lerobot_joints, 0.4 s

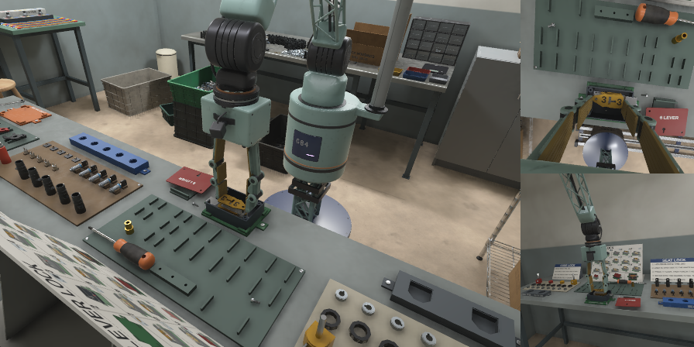R joints -6 35 109 0 37 6, 749 75 918, 0 0 -100, -1 -100 0, 74. Torso joints 69. Base. Camera 1243 420 1386, -72 -41 -56, -52 85 5
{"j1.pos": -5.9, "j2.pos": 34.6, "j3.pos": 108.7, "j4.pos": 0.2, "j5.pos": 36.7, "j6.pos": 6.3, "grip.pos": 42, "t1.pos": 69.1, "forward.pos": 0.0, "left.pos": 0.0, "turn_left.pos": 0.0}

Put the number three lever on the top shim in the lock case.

{"j1.pos": -6.1, "j2.pos": 35.2, "j3.pos": 108.6, "j4.pos": -0.6, "j5.pos": 36.6, "j6.pos": 7.7, "grip.pos": 39, "t1.pos": 69.0, "forward.pos": 0.0, "left.pos": 0.1, "turn_left.pos": 0.0}
